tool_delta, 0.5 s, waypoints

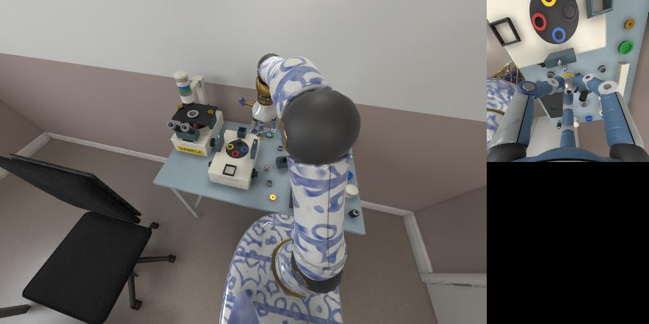R 75 481 475, 0 100 0, 85 0 53, 17, tips 0 -15 146, 15 9 146, -14 9 146. Base. Camera 716, 0 83 56, 100 0 0

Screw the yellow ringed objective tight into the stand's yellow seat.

R589408474501500475486t500523486i471482479m529483478 B500500500
